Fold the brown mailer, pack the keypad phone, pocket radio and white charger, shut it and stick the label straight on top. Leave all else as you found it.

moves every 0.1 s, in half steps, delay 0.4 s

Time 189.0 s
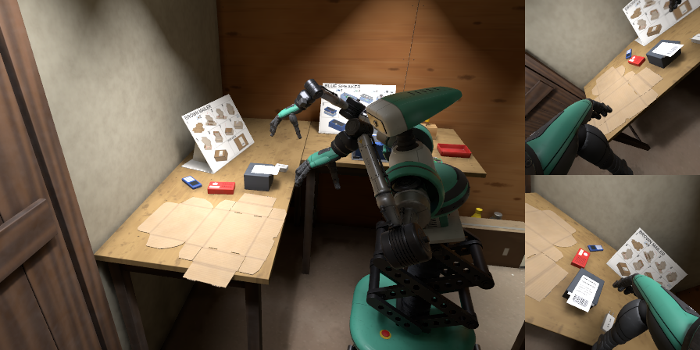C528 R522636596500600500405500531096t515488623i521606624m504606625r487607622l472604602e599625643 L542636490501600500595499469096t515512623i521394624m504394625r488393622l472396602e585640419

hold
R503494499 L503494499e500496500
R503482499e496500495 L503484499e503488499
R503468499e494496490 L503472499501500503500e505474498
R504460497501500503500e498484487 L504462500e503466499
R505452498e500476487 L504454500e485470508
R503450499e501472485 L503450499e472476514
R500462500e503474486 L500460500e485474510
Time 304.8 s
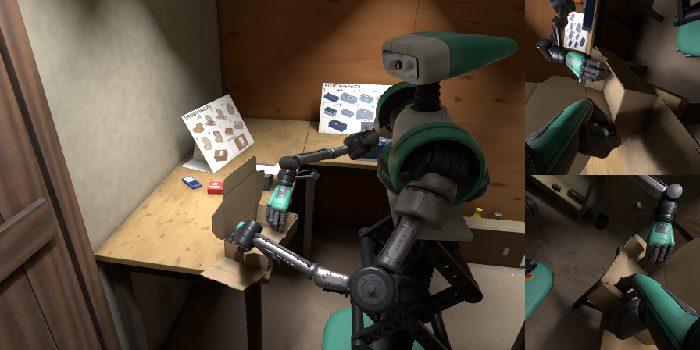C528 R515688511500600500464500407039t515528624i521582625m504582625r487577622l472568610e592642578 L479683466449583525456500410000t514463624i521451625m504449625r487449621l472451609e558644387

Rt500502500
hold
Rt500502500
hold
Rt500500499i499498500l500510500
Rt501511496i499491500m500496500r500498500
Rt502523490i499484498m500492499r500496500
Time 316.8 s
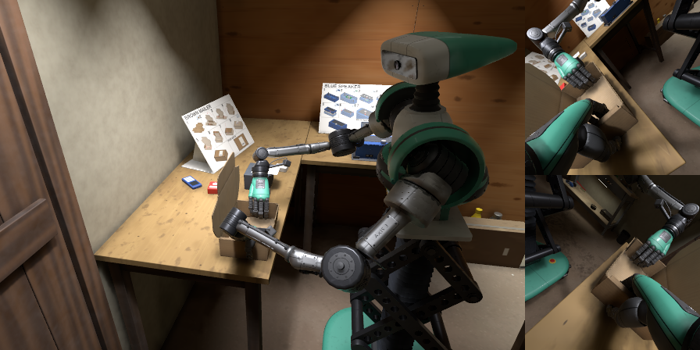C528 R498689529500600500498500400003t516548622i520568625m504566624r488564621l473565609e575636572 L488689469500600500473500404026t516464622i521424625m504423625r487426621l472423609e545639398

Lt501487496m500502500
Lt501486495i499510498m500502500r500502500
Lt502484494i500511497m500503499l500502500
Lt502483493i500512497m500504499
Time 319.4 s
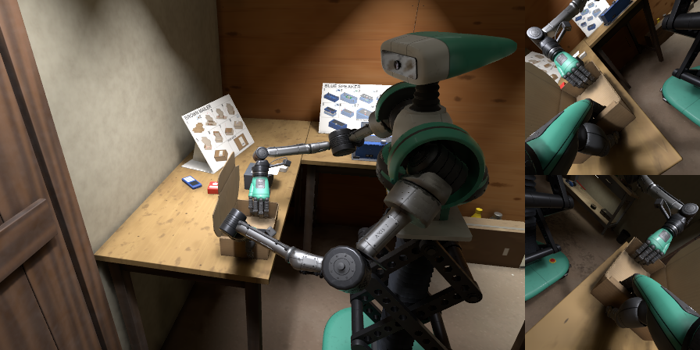C528 R498689530500600500498500400003t516547623i521566625m505564623r488562620l473566609e576636573 L488689468500600500474500404004t516454621i521435624m504436623r488437621l473434609e545639397

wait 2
Rt500513494i500491497m500497498r500498499l500499500 Lt502486494i500509498m500503499r500502500
Rt500501500i500499500m500499500r500499500l500499500 Lt500499500i500501500m500501500r500501500
Rt500499500i500501500m500501500r500501500l500501500 Lt500501500i500499500m500499500r500499500l500499500
Rt500498500i500501500m500501500r500502500l500503500 Lt500501500i500498500m500498500r500498500l500498500
Rt500498500i500502500m500502500r500502500l500504500 Lt500501499i500498500m500497500r500497500l500497500
Rt500498500i500502500m500502500r500503500l500504500 Lt500501499i500498500m500497500r500497500l500496500
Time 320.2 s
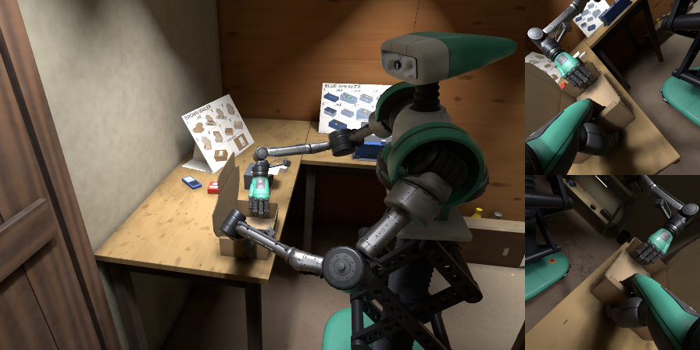C528 R498689529500600500498500400004t516547623i521567625m505565623r488563620l473566609e575636572 L488689468500600500473500404005t516455622i521435625m504436623r488438621l473435609e545639397

Rt499486501i500508500m500509501r500508500l500508500 Lt500515501i500491500m500491501r500492500l500492500
Rt499473500i500515500m500517501r500512501l500512500 Lt500522502i500487500m500488501r500489500l500490500
Rt499475500i500516499m500518501r500512501l500508500 Lt500521502m500491501r500491500
Rt500485500i500512499m500510500r500507501l500503500 Li500495500m500496501
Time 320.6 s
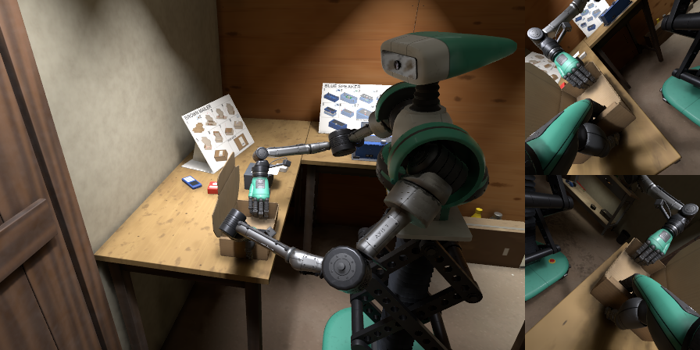C528 R498688529500600500498500400010t516544623i521570625m504568624r487565620l472568609e575636572 L488689468500600500473500404010t515457622i521432625m504433623r488435621l473433609e545639397

Rt500496500i500502499m499500500 Li500500501m500501501
Ri500495500m500495500 Lt500502501i500502501m500503501
Ri500492501m500494501 Li500503500r500500501
Ri500492501m500495500 Lt500501500
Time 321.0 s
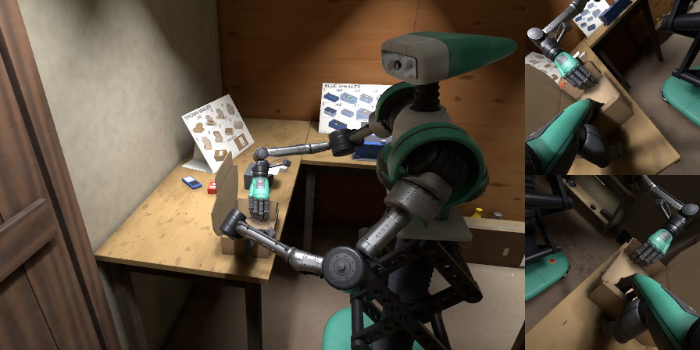C528 R498688529500600500498500400050t515520624i521585625m504585625r487578621l472579610e575636572 L488689468500600500473500404042t515478624i521420625m504422624r488425621l473423609e545639397

Ri500493500m500495500
Ri500493500 Li500502500
Rr500498500 Lm500503499
Ri500494500r500497500
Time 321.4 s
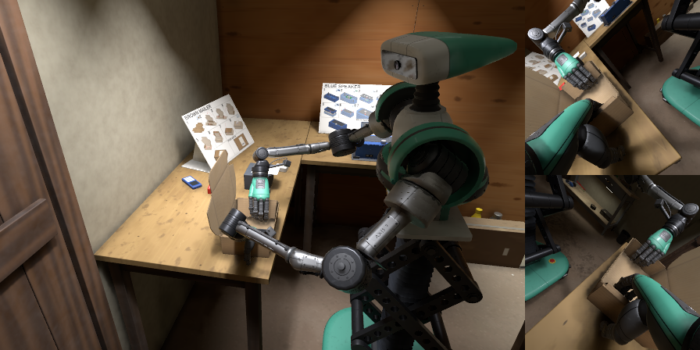C528 R498689529500600500498500400050t515518624i521585625m504582625r487580622l472578610e575636572 L488689468500600500473500404044t515481625i521421626m504423626r488424621l473422609e545639397

hold
Ri500494499 Li501503500
Ri500494499
Ri500494499 Lm501503499
hold
Ri500494499m500501500
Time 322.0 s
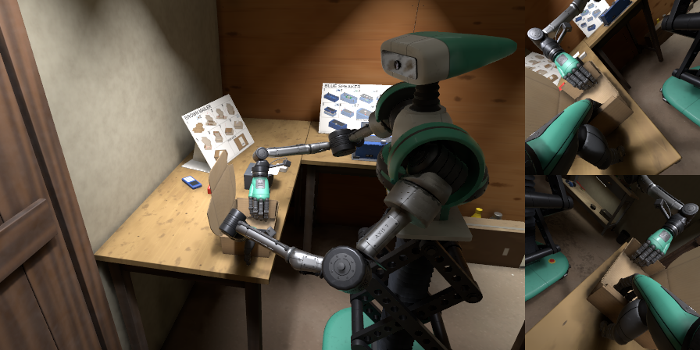C528 R498689529500600500498500400045t515518624i521581626m504577625r487577622l472578610e575636572 L488689468500600500473500404044t515482624i521421625m504424625r488424622l473422609e545639397

Ri500494500
Li499503499
Ri500494500 Lm500504499
Rm500499500
Rm500498500 Li499503500m499504500
hold
Ri500493499
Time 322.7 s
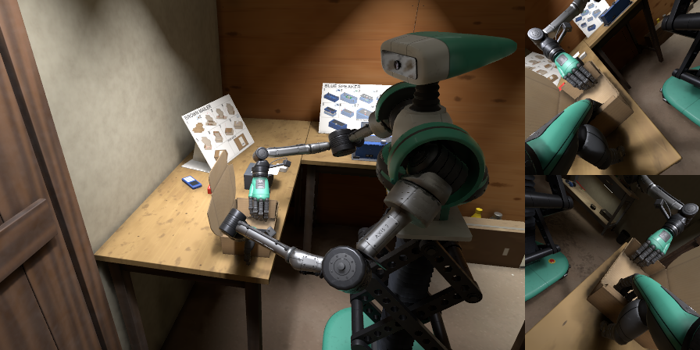C528 R498689529500600500498500400045t515518624i521580626m504578625r487576622l472578610e575636572 L488689468500600500473500404044t515482624i521422625m505424625r488424622l473422609e545639397

Li500503500
Rm500499500
hold
R500492500500504500500 L500492500500498500500i501503500
R499478497500510500500 L501478503500494500500
R498458495500514500500 L502458505500490500500m501503499
R499440493500514500500 L501440507500490500500
R499430493500510500500i500498500 L502430505500490500500m501502499
R500432496500508500500 L501432503500490500500m500501499
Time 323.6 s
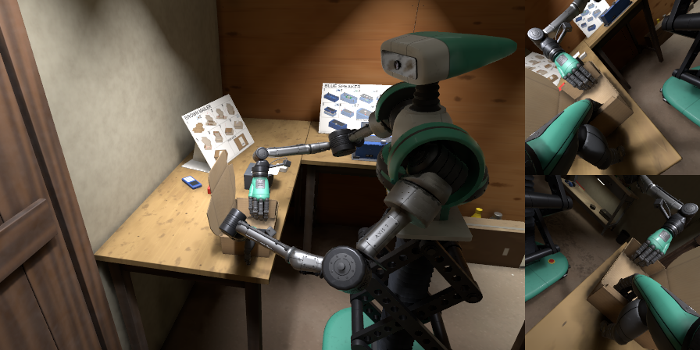C528 R498688529500600500497500400043t515518624i521578625m504576625r487576622l472578610e576636572 L488689468500600500474500404043t515482624i521423625m504425626r488424622l473422609e545639397

R494444511500508500500i500501500 L490444493500492500500i500499500
R482462538i500501500 L472462471i500498500m500500499
R479482548i500501500 L465482463
R488506530 L478506474i499499500m500502500
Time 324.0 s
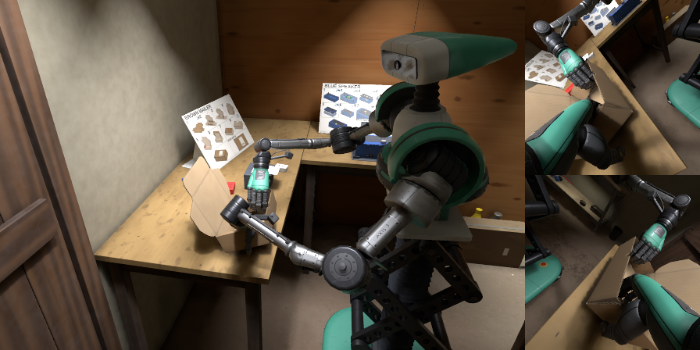C528 R498677527500600500487500401042t515518624i521575625m504576625r487576622l472578610e577634575 L488677470500600500481500402041t515482624i521425625m504426625r488424622l473422609e545637395

R496522512i500499500 L492522489r500501499
R502528508m500495499r500496499 L498526492m499505500
R502526508m500494499r500495499l500498499 L499526493i500502500r500503499
R501526507m500493499 L499524493i500503500m500507499r500504499
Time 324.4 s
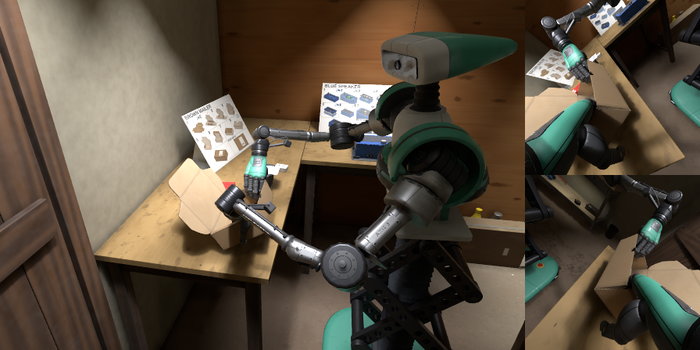C528 R495668532500600500484500401044t515518624i521578625m504577625r487577622l472578610e575631577 L485669466500600500484500401043t515482624i521423625m504424625r488424622l473422609e543634393

R501524507m500492499r501494499 L499522493r500505499l499501500
R502518508 L498518492m500508498
R501514510m500492499r501494500 L499512493i500504499m500508498
Rm500492498r500493500l500498501 L499508493r501505500
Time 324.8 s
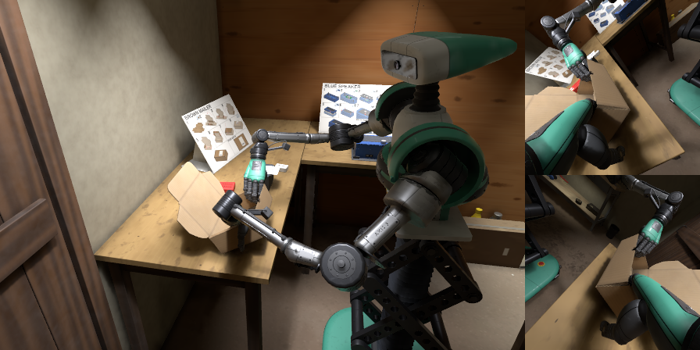C528 R494672533500600500484500401046t515518624i521580625m504579626r487579622l472579609e575632576 L483673465500600499484499401046t515482624i521420626m504421626r487421622l473422609e543635394

R500508509m500491498 Lm501509498r501506500
Rm500491498 Lm501509498
Rm500491498r500493499 Li500504500m501510498l500501500
Rm500490498r500493499 Lr500506499
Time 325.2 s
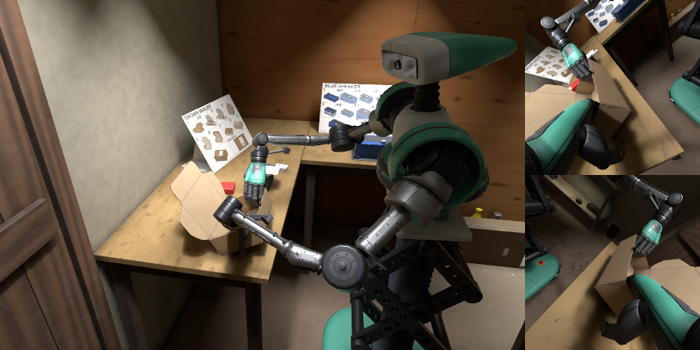C528 R494675533500600499485499401045t515518624i521579625m504578626r488578621l473578609e576633576 L484676465500600500484500401045t515482624i521421626m503422626r487422621l472422609e544636395

Rr500492499 Lr500507499
Ri499499500 Li500505500m500511497l501501501
hold
Rm500490497r501492499
R501506507 L498502495m500511497r501507499l500500499
R502508505m501489497 L500504496l500499499
R504510505i501500500 L505508496m500511497
R509514505l500501500 L507512495
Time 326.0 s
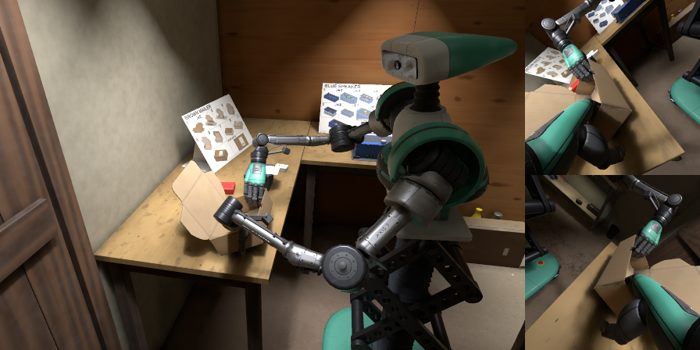C528 R494676533499600499485499401044t515518624i520578625m504577626r487577622l473577609e576633576 L484677465500600501483501401044t515482624i521422626m504423626r487423622l473423610e544636395

R512518504i501499500 L508516493m501510497r500505499
R513522505i500498500m500491497 L509520491i501502499
R513524505i500497500 L509522491i501501499m501509497r500504499
R512526507 L509524491
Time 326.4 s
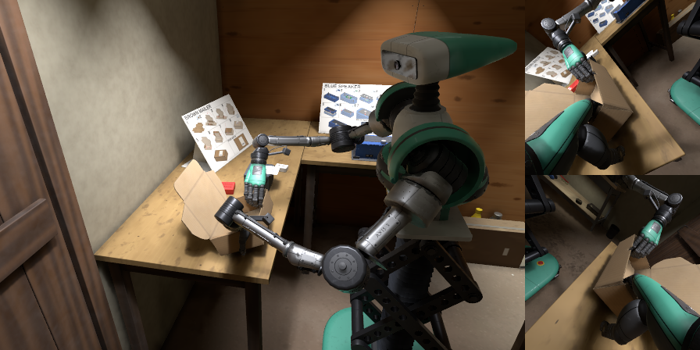C528 R495676532500600499485499401043t515518624i520578625m504575625r488575621l473577609e576634576 L484677466500600501483501401042t515482624i521424626m504425625r488425621l473422609e544636395

R511526506r500495500 L509522491r500503500
R510524507 L506522492i499500500
R508520506m500492498 L504520493m500508497r500503500
R505518507r500496499 L504518493m500508498r500503500
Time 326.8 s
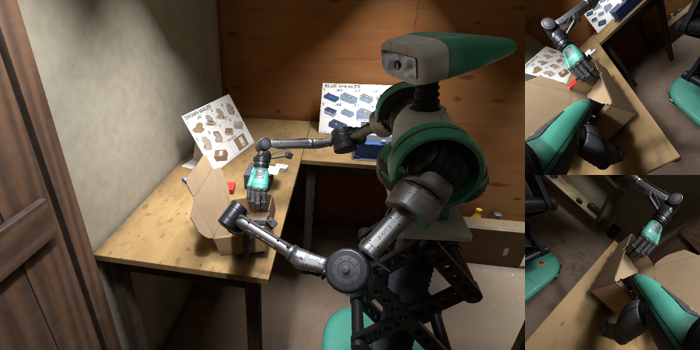C528 R497681532499600499485499401042t515518624i521576625m504575625r488575621l473578609e578635576 L486681466500600501484501401042t515482624i522424625m504426625r488426621l473422609e546638394

R503516506 L502514492i500500501
R503512506m500492498 L501510494r500502500
R503506504e500494504 L500506496
R500504500m500493498r499497500 L500506500
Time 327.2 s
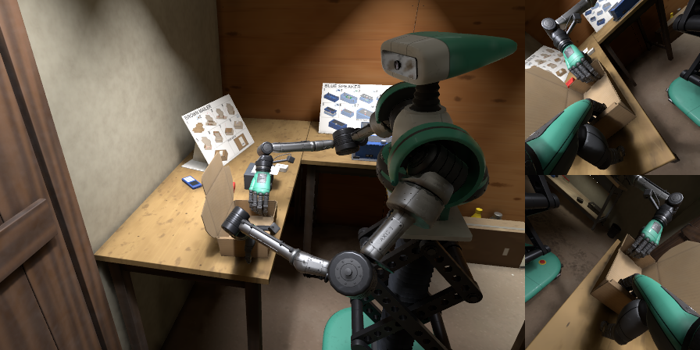C528 R499685531500600499485499401042t515519624i521576626m504575625r488575622l473578609e580636576 L488685465500600501484501401042t515482624i521423625m504425625r488425621l473422609e548639393

R500504496 L501504507i500499500
R500502491 L501502510i500500499m500507498
R499498490m500496499r500499500 L501498510i500501499r500499500
R493484492r501502500 L498484508i500502500m500503499r500498500
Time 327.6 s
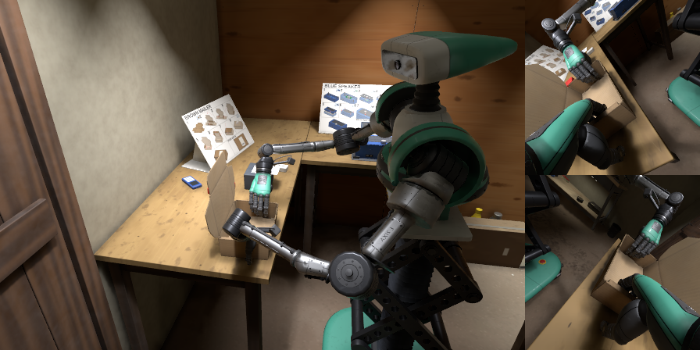C528 R499686531499600499484499401041t515519624i521575626m504574625r488574621l473578609e580636576 L488686465500600501484501401043t515482624i521423626m504425625r488425622l473422609e548639393

R485460499500498500500m500499500r501503500 L491460504500498500500m500501500
R478440502m500501500r500503500 L486442501m500499500r500498500
R481432506r500502500 L485434499500498500500m500498500
R486438509m500502501 L485438494m500498500
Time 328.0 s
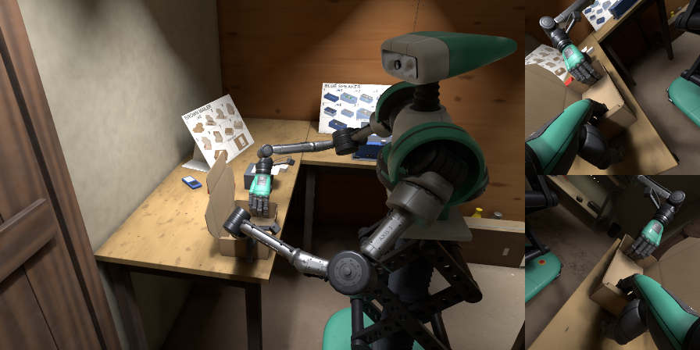C528 R499686530500600500484500401039t515519624i521575625m504570624r487572621l473578609e580636576 L489686467500600500484500401040t515482624i521424625m504430624r488426621l473422609e548640394

R492452514 L488450489
R496470516m501501501 L491468486m499500500
R498486517m501500500 L494486486
R500498516 L496498486
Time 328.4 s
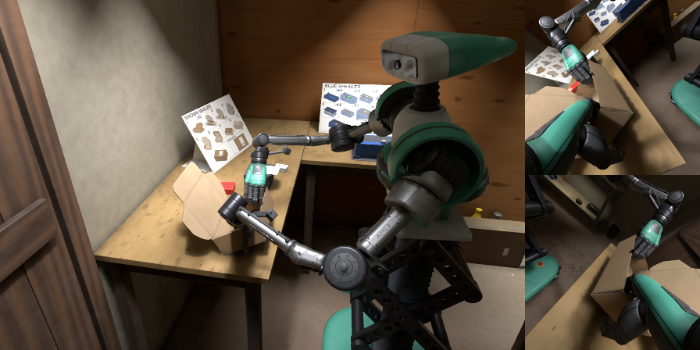C528 R495673530500600500485500401040t515519624i521575625m504573624r487575621l473578609e575633575 L485674468500600500485500401041t515482624i521425626m504427624r488424621l473422609e545637394

Rm500497499 L497500489m500503500r500501500
Ri499496499r500497500 Li500503499
Ri499494499m500494498r500496500 Lr500503500
Rm500493498r500495500 Li500504499m501505499
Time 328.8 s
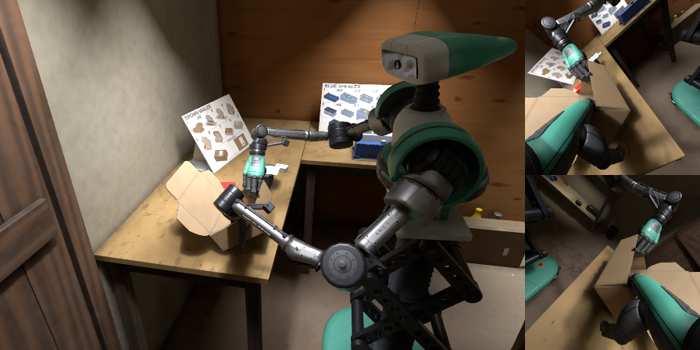C528 R494667533500600499485499401044t515519624i521578626m505578626r487578622l473578609e574630577 L484668465500600500485500401044t515482624i521423626m503423625r488423622l473422609e543634394

R501504507i500493499 L497502494i500505499
R498508508i500492499m499492498r500494499l500498500 L496506495m501506499r500504500
R495516509m499492498 L495514497i499506500
R495522509i499491499m500491498r500494499l500498499 L494522499m500507499r500504499
R497528510 L495526497i499506500r500504499
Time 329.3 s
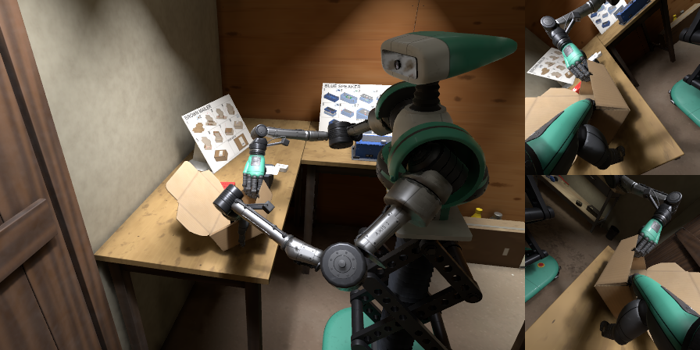C528 R494667533500600499486499401045t515518624i521579625m504579626r487579622l473579609e574630577 L484668465500600499485499401045t515482624i521422625m504422626r488422622l473422609e543634394

R500528509m500492499r501494500 L497526496i500506500r500504499
R505528507i500492500m500492499 L501526494i500506499r500504499
R512526507l500500501 L509524491i500506499m500507498
R517528507l500501501 L516526491i500507499
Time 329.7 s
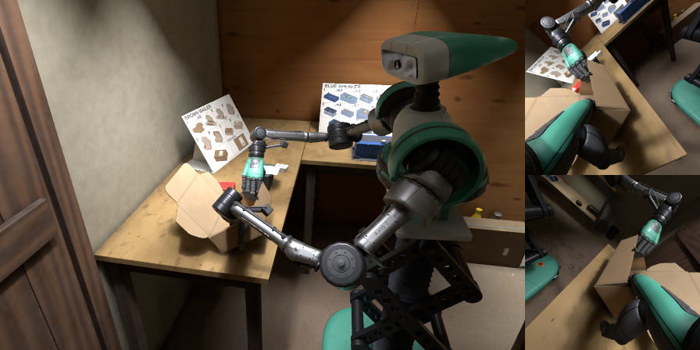C528 R493670533500600499486499401043t515518624i521577625m504577625r487577621l473577609e573631576 L483671466500600500485500401044t515482624i521423626m504423626r487423622l473422609e543634395

R520530506i500493499 L517528489
R520532506 L515528490i500507499r500504500e511504483
R517530507r500497499 L512528491
R514528508i500494498 L510526490
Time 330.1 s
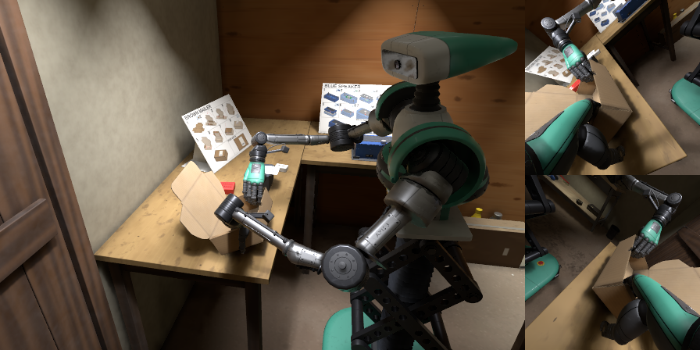C528 R494675533500600499486499401041t515518624i521575626m504575625r488575622l473577609e575632575 L484676466500600500485500401043t515482624i521424626m504424626r487424621l473422609e544636395

R511526508r499497499 L509524491m500507498
R509524509 L507522490i500508498
R508518511 L504516488
R504514514m501494499r500498500 L500514487
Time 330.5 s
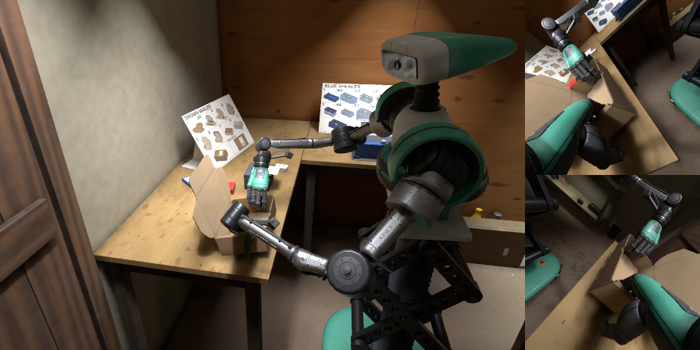C528 R497681532499600499485499401041t515518624i521575626m504575625r488575622l473578609e578635576 L488681466500600501485501401043t515482624i521424626m504424625r487424621l473422609e546638392

R503516515 L499514486
R503518515 L497516485m500508499
R501518514 L498518487
R501520514 L498518487i500510499r501505500
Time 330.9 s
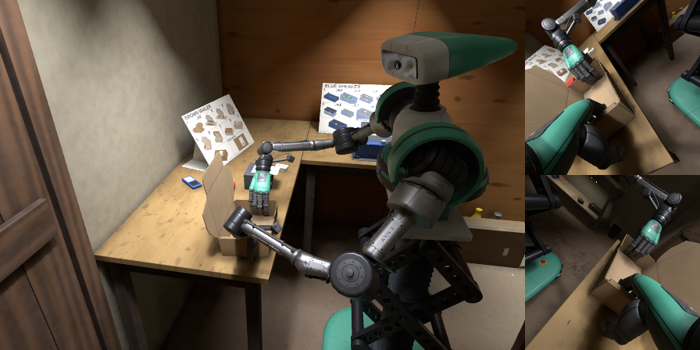C528 R499684532499600499485499401042t515518624i521575625m504575625r487576621l473578609e580636576 L489685466500600501485501401043t515482624i521424625m504424625r487424622l473422609e548639392

R502522513r500495500 L498522487m501509498
R501522514504500497500i500491499m500492498 L498522487
R501520514 Li499510499r500505499
Rr501495499 L499518486r500505499
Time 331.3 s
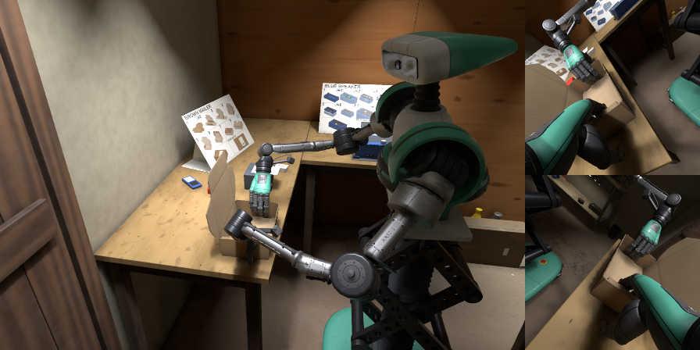C528 R499686532499600498486498401043t515518624i521577625m505577625r487577622l473578609e580636576 L489686465499600502485501401043t515482624i521423625m503423625r487423622l473422609e549639392

Ri499491499 Lm500509499
Rm499492499
hold
R501516514
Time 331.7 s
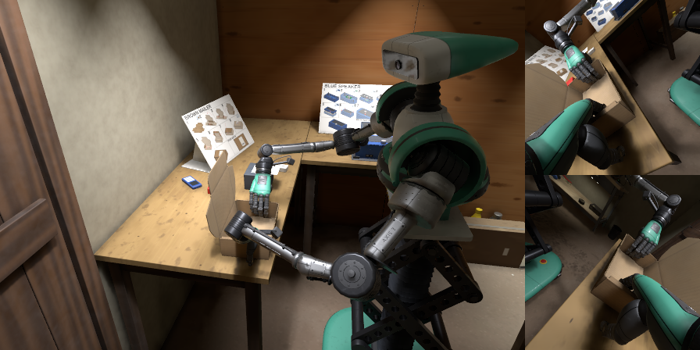C528 R499687532499600498486498401043t515518624i521576625m505576625r487576622l473578609e580637576 L489687465499600502485502401043t515482624i521424625m504424625r488424622l473422609e549640392

Rt501511501m500491499
Rt502519500
Rt504529493
Rt505531490
Rt505529488
Rt503520491 Li500510499
hold
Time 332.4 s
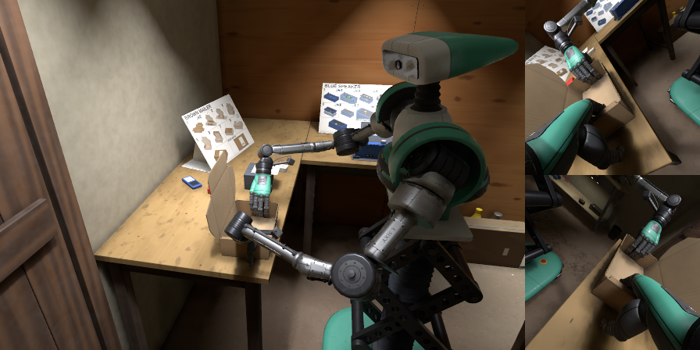C528 R499687532499600498487498401038t516523625i521576625m503576625r487576621l473578609e580637575 L489687465499600502485502401042t515482624i521424625m504424625r488424622l473422609e549640392

Rt502517489 Lr500504500
Rt503523482
Rt504525478
Rt503526476i500489499 Lm501508499
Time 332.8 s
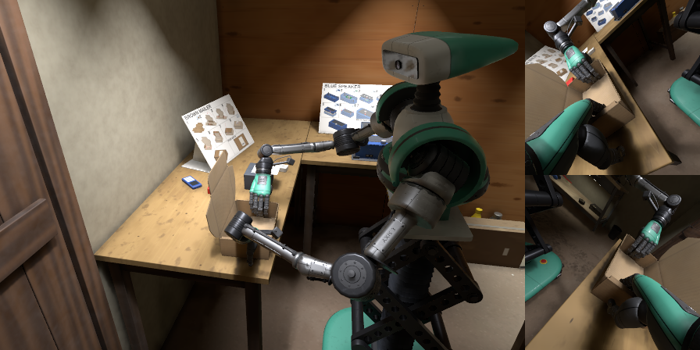C528 R499687532499600498487498401004t521557616i521576625m503576625r487576621l473578609e580637575 L489687465499600502485502401042t515482624i521425625m504425625r488424622l473422609e549640392

Rt503525475
Rt503525473l500499500
R501514507 L498516487r501503499
R501512503 L499516490
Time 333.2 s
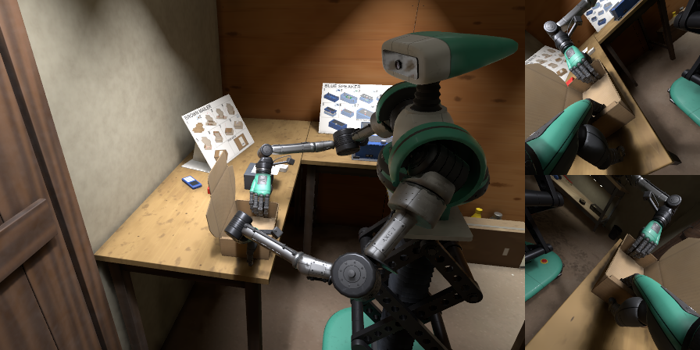C528 R499687533499600498487498401003t521560615i521578625m503578626r487578621l472579609e580637576 L489687466499600502485502401042t515482624i521425626m504425625r487425622l473422609e549640392

R500508500 L499514493
R499506497 L499512497
R498506499 L500510500i500507499r500501500
R498506499 L501508503i500505499m500504499r499499500
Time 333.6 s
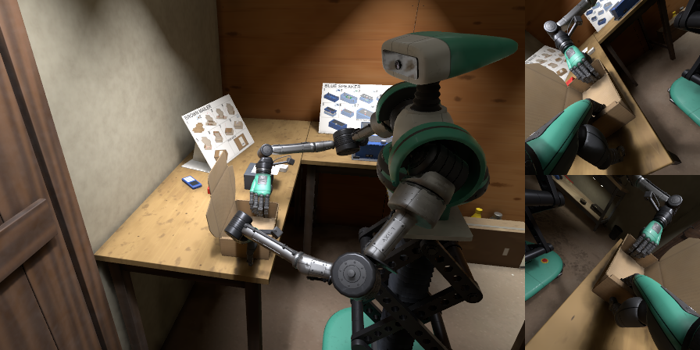C528 R499687533499600498488498401003t520561613i521579626m503579626r487579621l472580609e580637576 L489687466499600502485502401042t515482624i521425625m505425625r488425622l473422609e549640392

L502506508i501502499m499502499r499497501
R499504502 L504504514m499500499
L503502515i501499500m499498500
Li500495501m500495501
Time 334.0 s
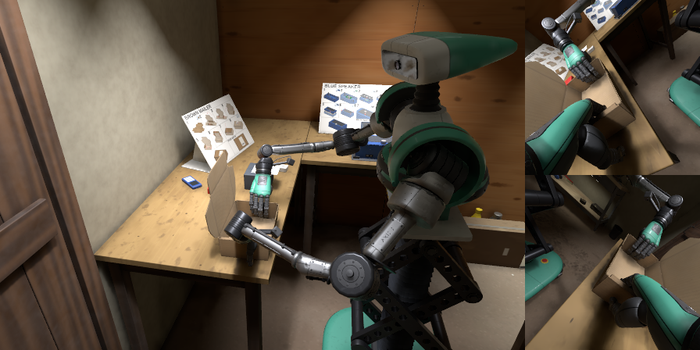C528 R499687532499600499487499401003t520561613i521579626m503579626r487579621l472580609e580637575 L489688466500600501486501401037t515482624i521430625m505429625r488427621l473422609e549640393

Rr500498500 Li499493501m500495501
L500500500
hold
L499496502
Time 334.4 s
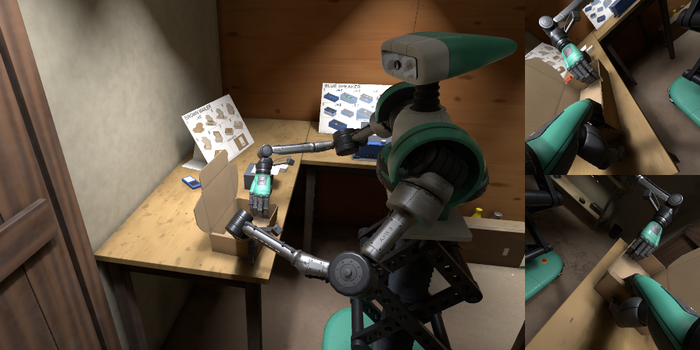C528 R499687532499600499486499401002t521562612i520580626m503577626r488575621l473579609e580637576 L489689469500600500486500401036t515482624i522431624m504430624r487424622l473422609e548640394

L495488504
L490474506
L484454505
L472436505500506500500
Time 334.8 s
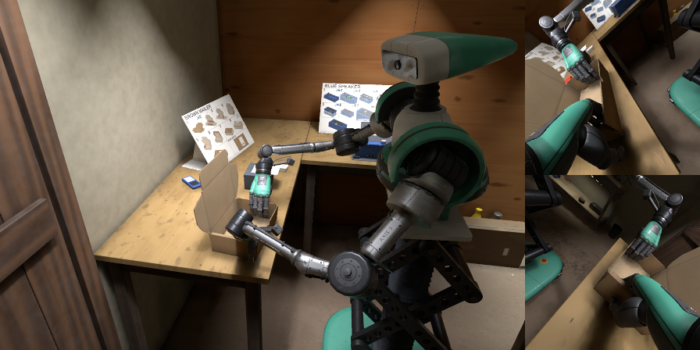C528 R499687532499600499486499401002t521562612i520580626m503577626r487575621l473579609e580637575 L490689469500600500486500401042t515482624i521425625m504425625r487424622l473422609e548640394

L457422504500518500500
R500504500 L449430498498524499500
L452456492498520499500
L461482488500512500500
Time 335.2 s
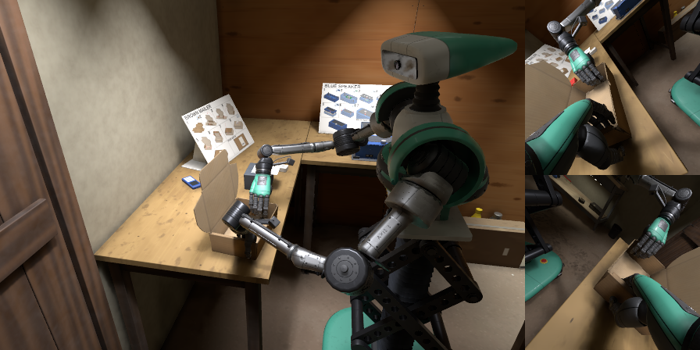C528 R499687532499600499486499401002t521562612i520580626m503577626r487575621l473579609e580637576 L487681470500600500485500401042t515482624i521425625m504425625r487424622l473422609e546639395

L472498485500506500500
L481504485
hold
L498502499
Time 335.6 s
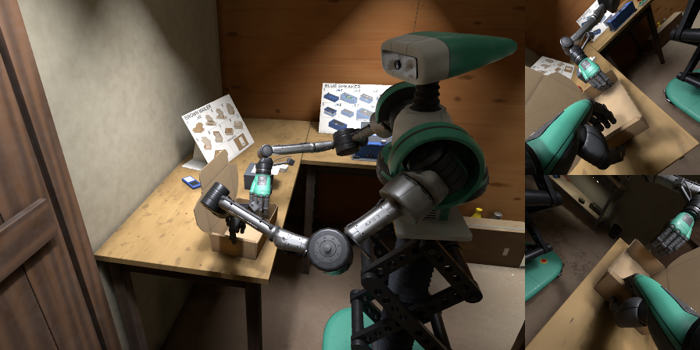C528 R499687532499600499486499401002t521562612i520580626m503577626r487575621l473579609e580637575 L477669469500600500471500404042t515482624i521425625m504425625r487424622l473422609e536631402

hold
hold
L498508499
L498518499
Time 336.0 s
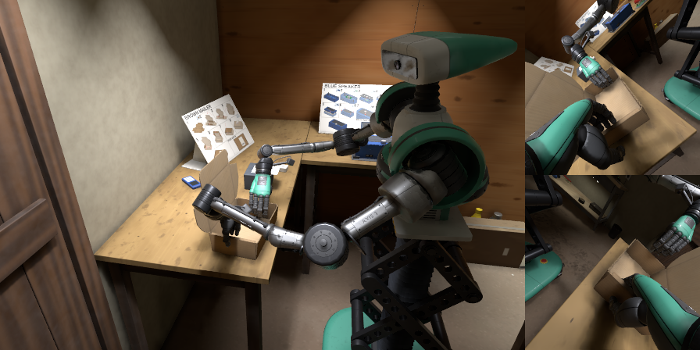C528 R499687532499600499486499401002t521562612i520580626m503577626r487575621l473579609e580637575 L474669467500600500469500405042t515482624i521425625m504425625r487424622l473422609e534629405

L499522502
L500520500
L501526498
L499532497i500498501
L499536497i500497502m500499501
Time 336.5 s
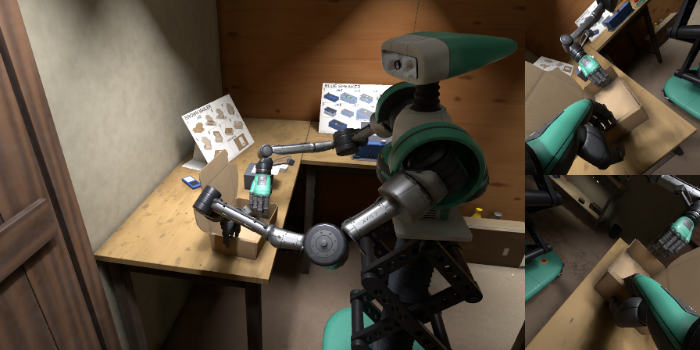C528 R499687532499600499486499401002t521562612i520580626m503577626r487575621l473579609e580637575 L474671467500600500469500405042t515482624i521425625m504425625r487424622l473422609e535629405

L498540495i500496502m500498501
Li500495502m500497501
L499540493i500494502m500496501
Li500494502
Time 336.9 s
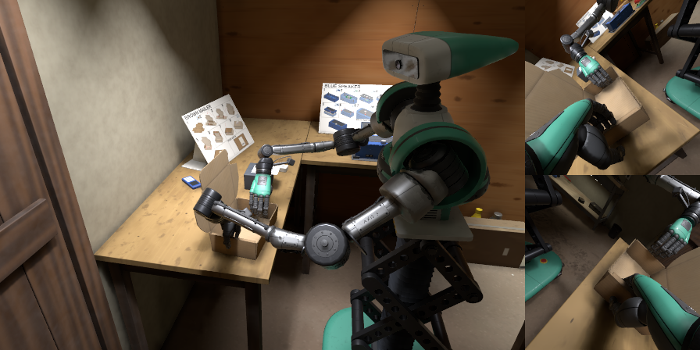C528 R499687532499600499486499401002t521562612i520580626m503577626r487575621l473579609e580637575 L474672467500600502469502405040t515482624i521427624m504426624r487424622l473422609e535630406

Li500493502m500496502
hold
Li499493503m500496502
Li499493503
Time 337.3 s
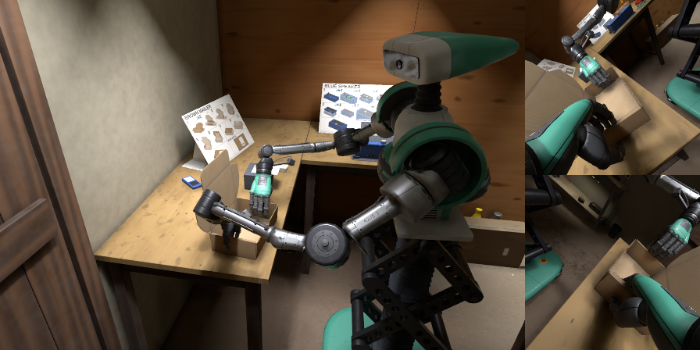C528 R499687532499600499486499401002t521562612i520580626m503577626r487575621l473579609e580637575 L474672468500600503469503405040t515482624i521427624m504426624r487424622l473422609e535630406

Li499492502m500496502
Rt502519482i500490499m501492499r500498500
R497502501t500507495i500497500m500497500r500499500 Li499491501
Rt500499500i500501500m500501500r500501500l500501500
R496502498t500499500i500501500m500501500r500501500l500502500 Li499491501
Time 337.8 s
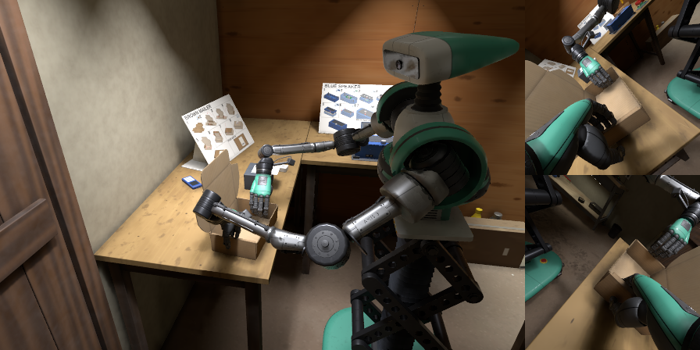C528 R499687532499600499486499401002t521562612i520580626m503577626r487575621l473579609e580637575 L474672467500600504469504405041t515482624i521427625m504425625r487424622l473422609e535630406

R496500498501502498500t500499500i500502500m500502500r500502500l500503500 Li499491501
R495498497496506500500t500499500i500502500m500502500r500503500l500503500 Li499490501m500499501
R494496499493510501500t499488504i501505500m500505500r500506500l500505500
R495492502487512502500t496469508i501505500m501505499r500506500l500503500
R494490503485514503500t495459509i501505500l500501500
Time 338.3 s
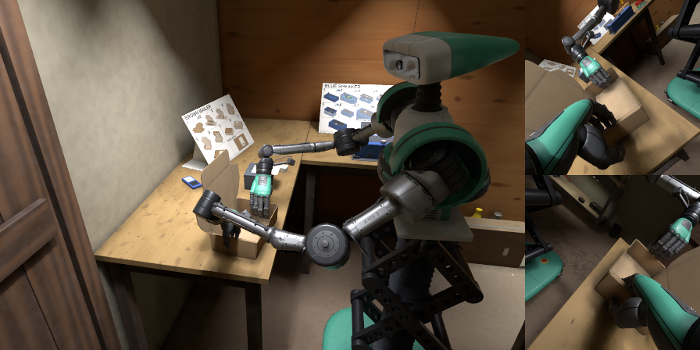C528 R499687532500600500485500401006t520560613i520582626m503579626r487577622l473579609e580637575 L474672467500600504469504405042t515482624i521426625m504423626r487424622l473422609e535630406

R495492504482514504500t496471507i500501500m502501499r501501500l500497500 Li499489501
R495494504482512504500i500499500l500496500 Lm500500501
R495500504482510504500i500497500m501498500r501498500l500495500e520504509
R494506506486508504500i500496500l500497500
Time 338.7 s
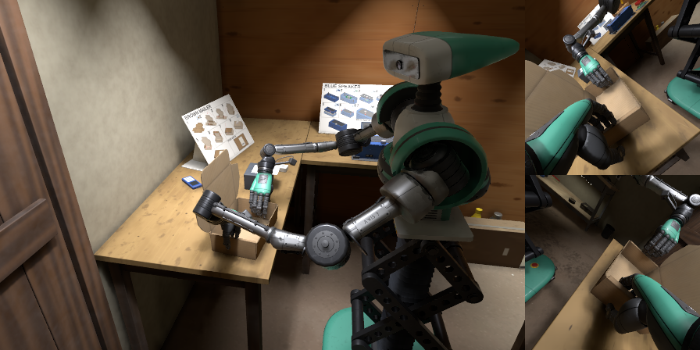C528 R499686532498600493478493403031t518541620i521588626m503586626r487583622l473585609e582638576 L474672467500600504469504405042t515482624i521426625m504423626r487424622l473422609e535630406

R496510507493504501500i500496500m500498500r500498500l500496500 Li500488501m500501500
R496514507i500495500r500498500l500495500
R496518507t500499500i500496500l499494500
R496520507m499498500l499493501 Lm500502500
